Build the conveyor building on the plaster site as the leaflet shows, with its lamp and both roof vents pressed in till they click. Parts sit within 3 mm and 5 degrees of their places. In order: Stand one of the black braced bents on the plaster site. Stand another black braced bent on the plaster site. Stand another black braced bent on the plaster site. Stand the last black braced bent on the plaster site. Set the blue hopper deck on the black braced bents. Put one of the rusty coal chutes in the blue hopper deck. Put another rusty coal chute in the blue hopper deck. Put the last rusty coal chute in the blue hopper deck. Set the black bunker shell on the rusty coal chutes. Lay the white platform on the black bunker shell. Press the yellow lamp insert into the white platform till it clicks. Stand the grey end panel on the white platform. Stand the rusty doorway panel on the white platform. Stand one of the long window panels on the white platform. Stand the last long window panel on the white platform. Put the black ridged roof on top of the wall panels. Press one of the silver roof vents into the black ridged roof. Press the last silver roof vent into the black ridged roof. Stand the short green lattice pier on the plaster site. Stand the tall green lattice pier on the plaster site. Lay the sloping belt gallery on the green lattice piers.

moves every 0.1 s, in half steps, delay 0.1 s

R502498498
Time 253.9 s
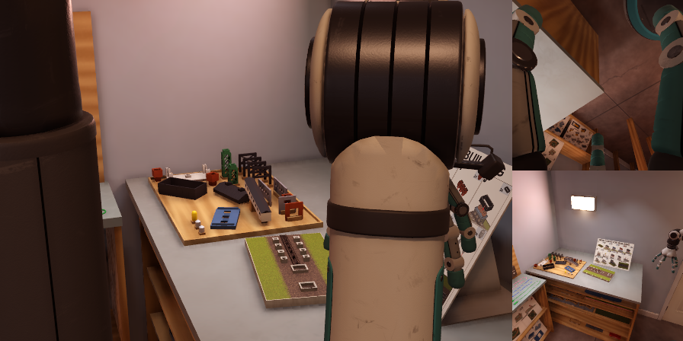C518 R546590464500600500403500477158t500410647i585472647m553573647r447573647l415472647e523519365

Ri502499499l498499499
Ri510497495l490497495
Ri519494489l481494489
Ri518494489l482494489
Ri516495489l484495489
Ri512496491l488496491
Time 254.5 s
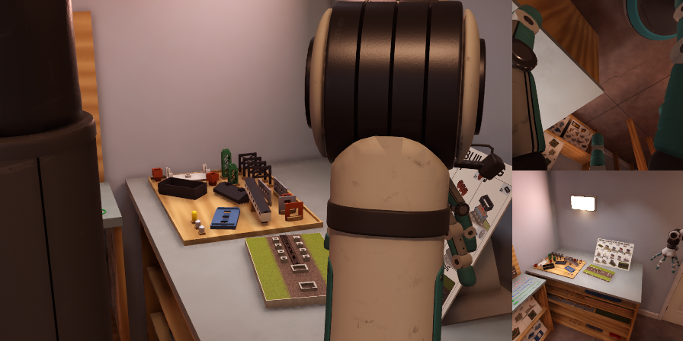C518 R546590464500600500403500477158t500410647i603467637m553573647r447573647l397467637e523519365

Ri507498494l493498494
Ri504499496l496499496
hold
R500498500t500504500m498497500r502497500
R500494500t500507500m496494500r504494500
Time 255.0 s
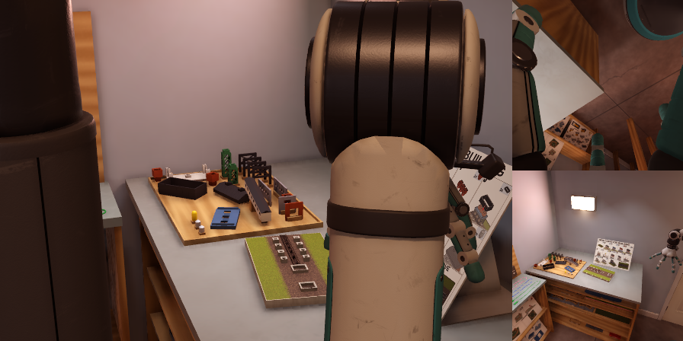C518 R546590464500600500403500477158t500410647i612464629m553573647r447573647l388464629e523519365

Rt500510500m494492500r506492500
Rt500510500m494492500r506492500
Rt500509500m494491500r506491500
Rt500507500m494491500r506491500
Rt500505500m494491500r506491500
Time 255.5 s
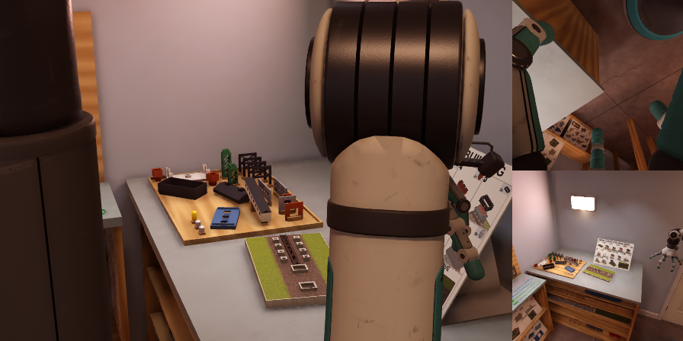C518 R546590464500600500403500477134t500425647i612464629m544560647r456560647l388464629e523519365

Rt500505500m493491500r507491500
R502498498t500506500m493491500r507491500
Rt500507500m493491500r507491500
R501496496t500508500m493491500r507491500
Rt500508500m493491500r507491500
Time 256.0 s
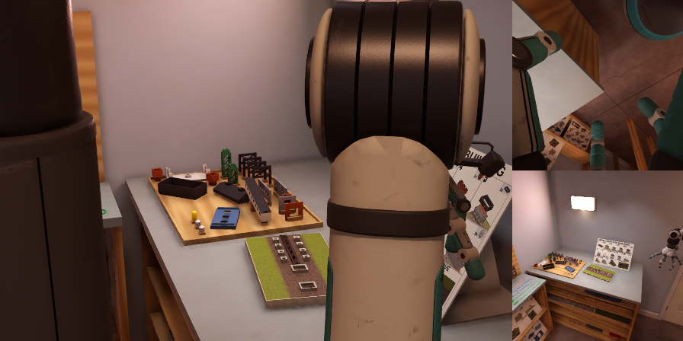C518 R546589464500600500403500477103t500435647i612464629m533546647r467546647l388464629e523519365

R502498498t500509500m493491500r507491500
Rt500509500m493490500r507490500
Rt500509500m493490500r507490500
Rt500509500m493490500r507490500
Rt500510500m493490500r507490500
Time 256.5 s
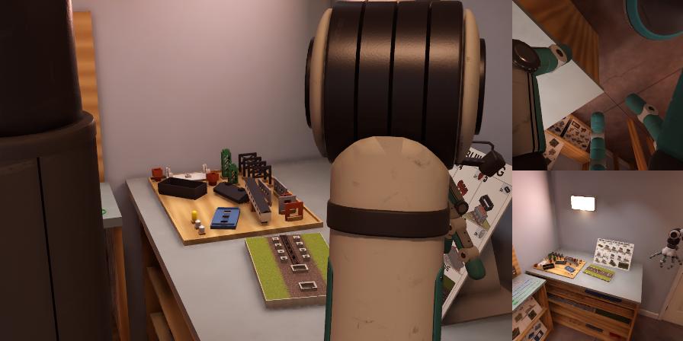C518 R546589464500600500403500477074t500447647i612464629m524534647r476534647l388464629e523519365

Rt500511500m493490500r507490500
R502494498t500511499m493490499r507490499
R502482498t500511499m493490499r507490499e500484500
R500468498t500511500m493490500r507490500e500466500
R500458498t500511500m497496500r503496500e500456500
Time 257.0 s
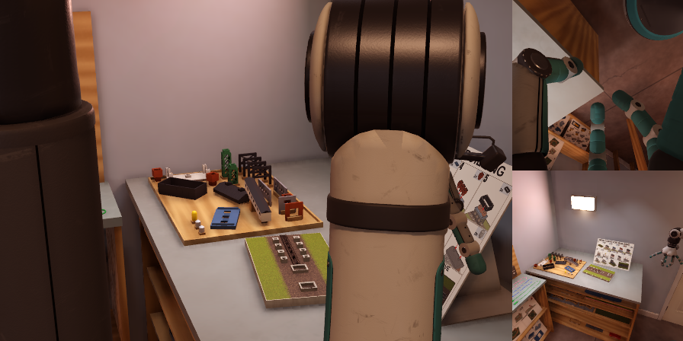C518 R546587464500600500403500477041t500464646i612464629m514520647r486520647l388464629e523518365

R502450498t500511500m497496500r503496500e500456500
R502446498t500511500m498497500r502497500e500458500
R502450498t500511500e500458500
R500456498t500504498i500500501m496495498r504495498l500500501e500458502
R500458500t500510494i498500502m493491494r507491494l502500502e500458502
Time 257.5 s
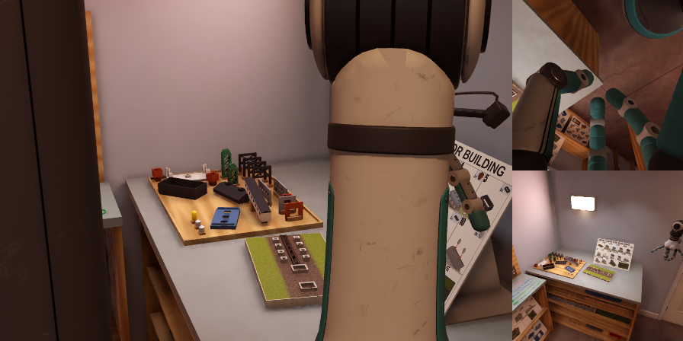C518 R546574464500600500403500477020t500481647i612464629m510514647r490514647l388464629e523507365

R502458500t500502501i500500501m500500499r500500499l500500501e500458502
R502456498t500501502m502503501r498503501e500458500
R502456498i501500499l499500499e500458500
R500458498e500458500
R502458498e500458500
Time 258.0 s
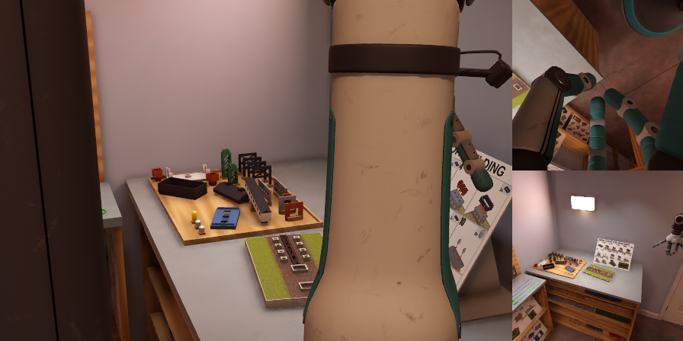C518 R546563464500600500403500477016t500484646i612464629m509513646r491513646l388464629e523495365

R502458498e500458500
R502458498e500458500
R500458498e500458500
R500462498e500458500
R502474498e500462502
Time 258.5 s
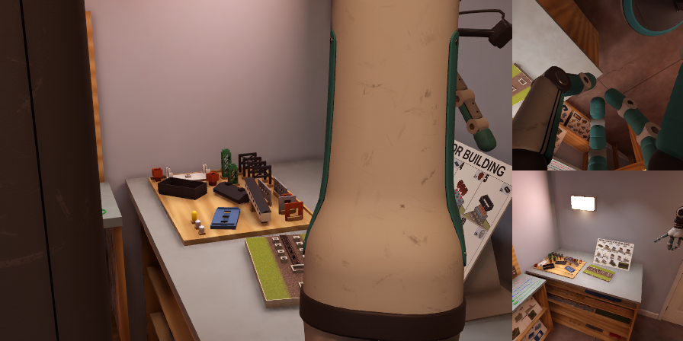C518 R546552464500600500403500477017t500483646i613463629m510513646r490513646l387463629e523484365

R502488498e500478502
hold
hold
hold
hold
hold
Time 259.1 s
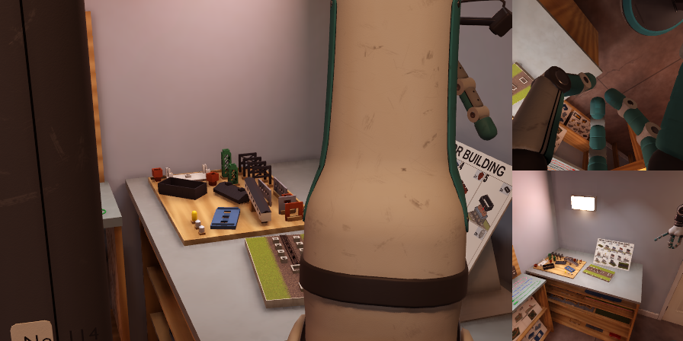C518 R546550464500600500403500477017t500483646i613463629m510513646r490513646l387463629e523479365

B502502499
B507506497
B514512494
B520517491
B526522489
B531526486
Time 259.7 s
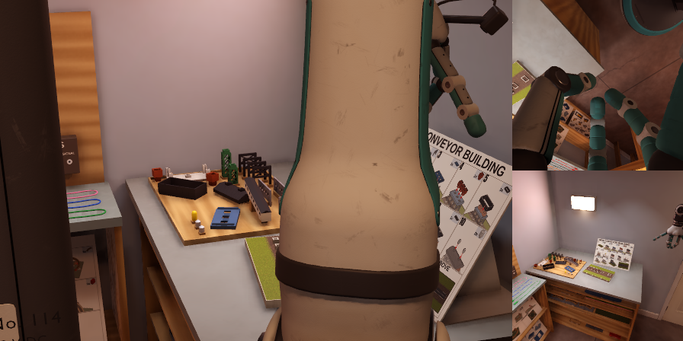C518 R543549467500600500402500478017t500483646i613463629m510513646r490513646l387463629e518479369

B536531484
B541534482
R498498500 B545538480
B549540478
B552543477
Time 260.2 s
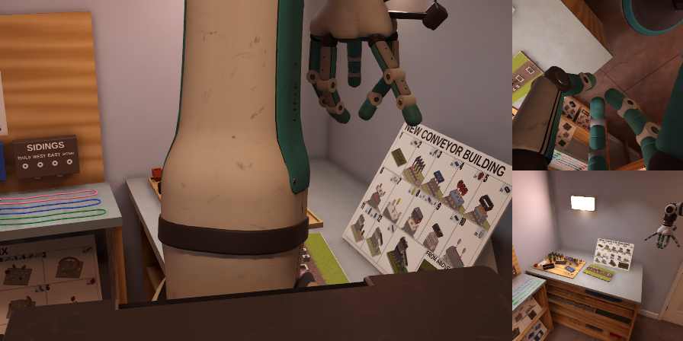C518 R530549481500600500401500484017t500483646i613463629m510513646r490513646l387463629e500479385

B554545477
B555546476
B556546475
B556546475
B555546476
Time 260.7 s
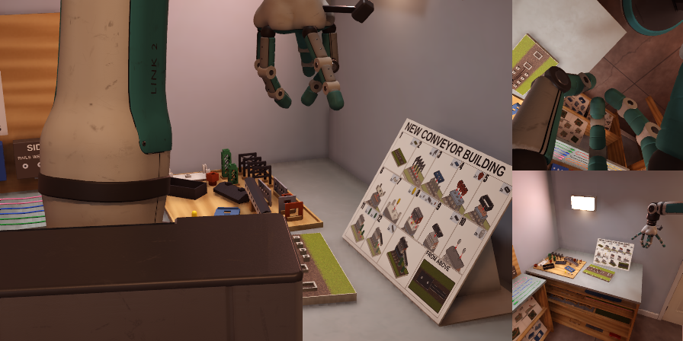C518 R513549503500600500400500493017t500483646i613463629m510513646r490513646l387463629e475479410

B554545476
B552543477
B549541478
B545538480
B541534482
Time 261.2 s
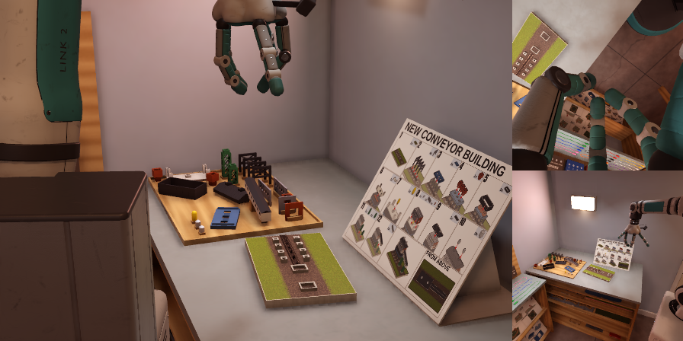C518 R499550527500600500400500502017t500483646i613463629m510513646r490513646l387463629e453479436

B536530484
B531527486
B526522488
B521517491
B514512494
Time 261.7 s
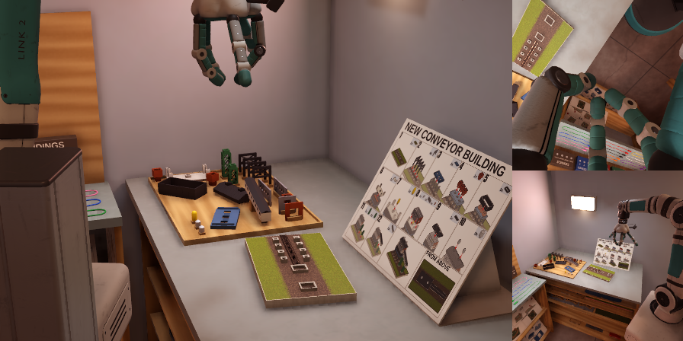C518 R490549542500600500400500508017t500483646i613463629m510513646r490513646l387463629e439479454

B508507496
hold
B504503498
B508506497
B514509495
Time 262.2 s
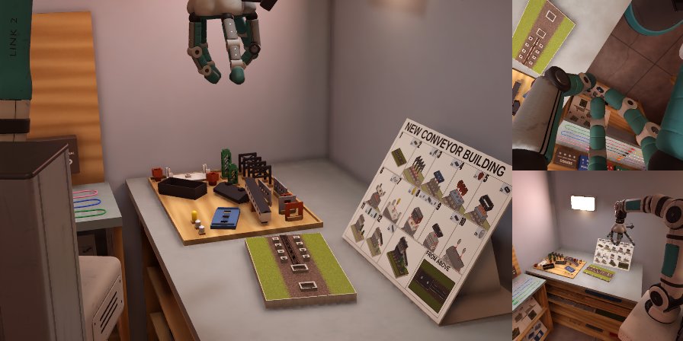C518 R489549545500600500400500509017t500483646i613463629m510513646r490513646l387463629e436479459

B519512492
B524516490
B528519488
B533522486
B537525484
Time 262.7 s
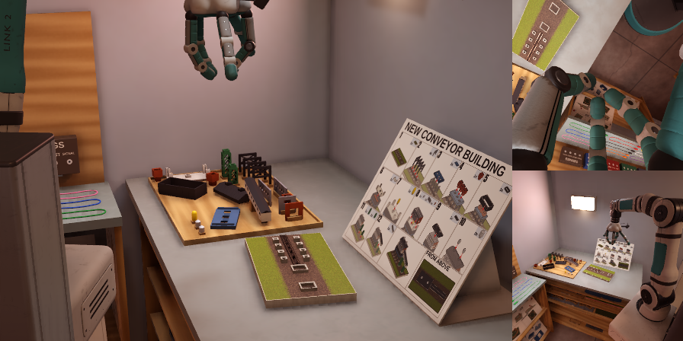C518 R486549555500600500401500512017t500483646i613463629m510513646r490513646l387463629e431479470

B540527483
B544529482
B547531480
B550533479
B553534478
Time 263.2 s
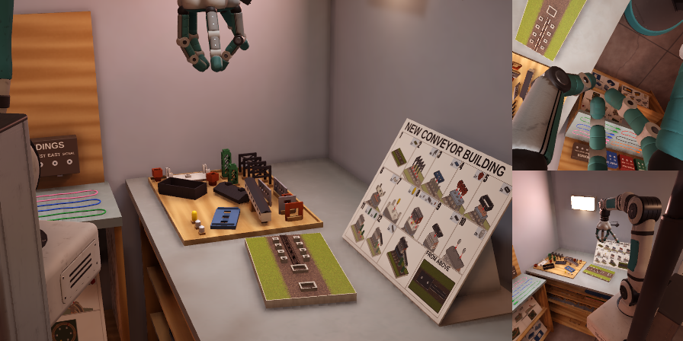C518 R482549574500600500402500519017t500483646i613463629m510513646r490513646l387463629e421479494

B555536477
B556537476
B557537476
B558537476
B558538476
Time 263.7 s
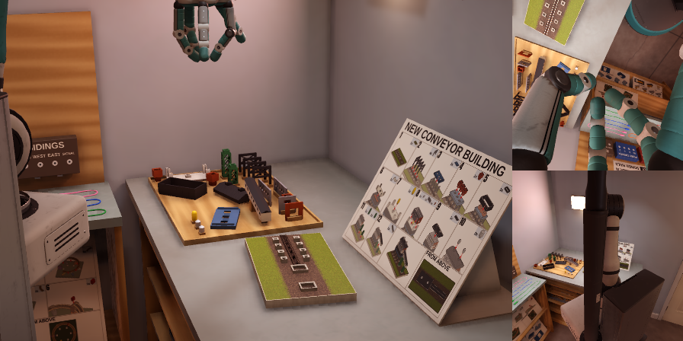C518 R478549601500600500404500527017t500483646i613463629m510513646r490513646l387463629e411479525

B558538476
B557537476
B556537476
B555536477
B553534478
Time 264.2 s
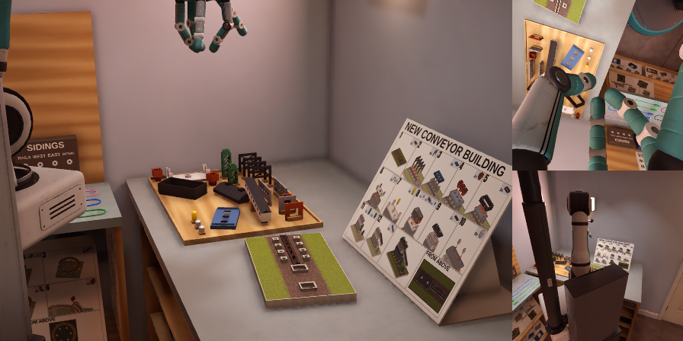C518 R477549631500600500407500536017t500483646i613463629m510513646r490513646l387463629e401479565

B550533479
B547531480
B544529481
B541527483
B537525484
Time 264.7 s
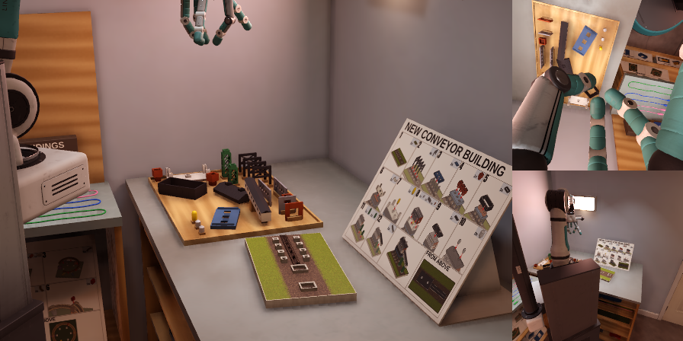C518 R477549652500600500409500542017t500483646i613463629m510513646r490513646l387463629e398479588

B533522486
B529519488
B524516490
B519513492
B514509494
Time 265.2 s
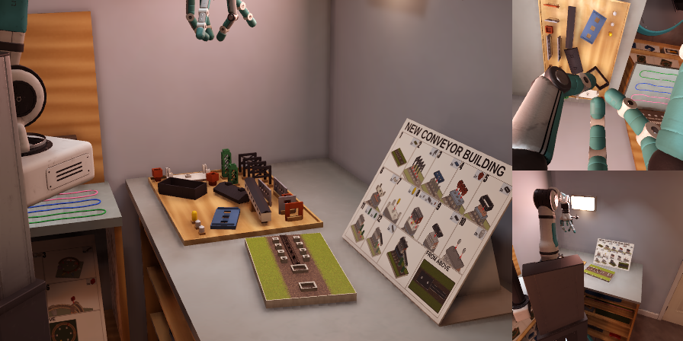C518 R479549667500600500412500547017t500483646i613463629m510513646r490513646l387463629e396479607

B509506496
hold
hold
hold
hold
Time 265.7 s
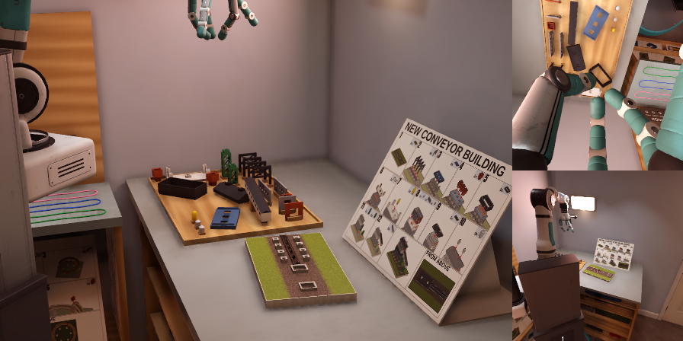C518 R479549671500600500412500548017t500483646i613463629m510513646r490513646l387463629e396479612

hold
hold
hold
hold
B501500497
B506500488
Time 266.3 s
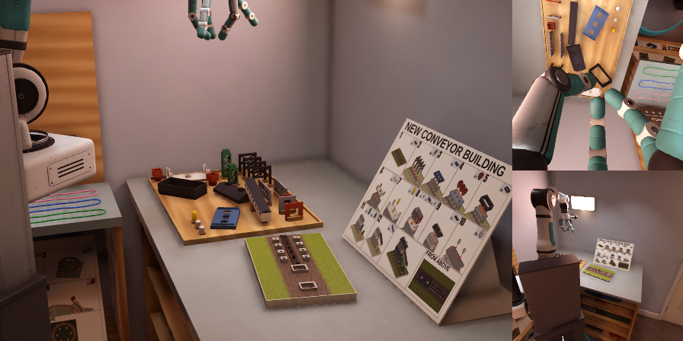C518 R479549671500600500412500548017t500483646i613463629m510513646r490513646l387463629e396479612

B511500479
B511500478
hold
hold
hold
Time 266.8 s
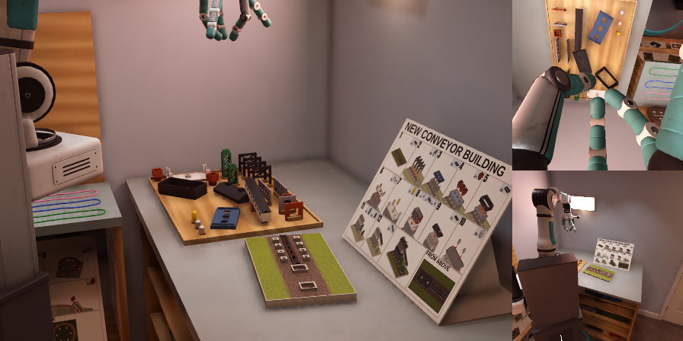C518 R486550669500600500415500553017t500483646i613463629m510513646r490513646l387463629e399479614

hold
hold
R501502504
R503516518500506500500t500501500
R506536538500512500500t500504498i498500502m498497499r502497499l502500502
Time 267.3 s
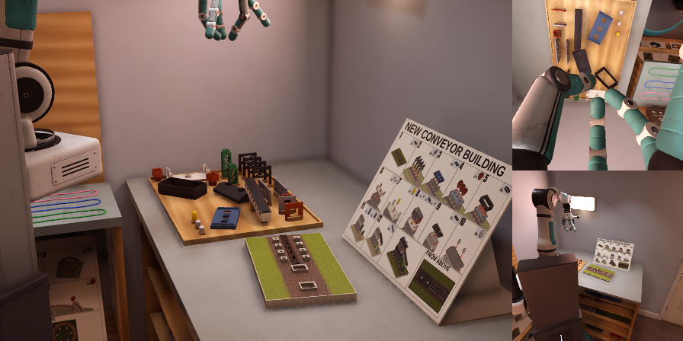C518 R485550668500600500415500553017t500483646i613463629m510513646r490513646l387463629e399479614

R510558563500516500500t500501500i501500500m500500501r500500501l499500500
R512572579500520500500t500502499i500500501m499499499r501499499l500500501
R514582589500522500500t500506497i497501503m497496497r503496497l503501503
R514586593502524500500t500501500i499500500m499499500r501499500l501500500
R512588595502524498500t500502499i499500501m498497499r502497499l501500501
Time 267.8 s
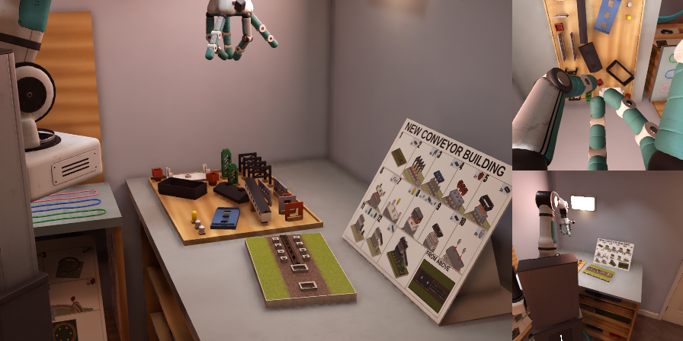C518 R488568688500600499426500567009t500489644i611464631m508511645r492511645l389464631e413484628

R512590595502524498500t500504498i496501503m497496498r503496498l504501503
R512590595502524500500t500497502i504499496m501502501r499502501l496499496
R514592595502524500500i503499497m502503502r498503502l497499497
R514592593502524500500
R514594591502524498500
